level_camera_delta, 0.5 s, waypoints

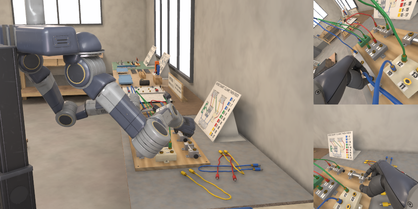R 106 491 1464, -18 68 71, 97 0 24, 14, tips 15 26 125, 15 67 125, 7 44 75, -9 40 66, -22 39 59. L -77 573 1586, 7 100 -1, -4 -1 -100, 0, tips 15 -37 124, 16 -55 125, 6 -44 72, -10 -40 63, -21 -39 57. Base. Camera 1524, 0 25 97, 100 1 0

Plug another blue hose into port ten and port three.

R499500500500500500501t500500500i500500500m500500500r500500499l500501499 L497519497500500500500t501487496i502513496m500500494r500499495l500500496 B500500500
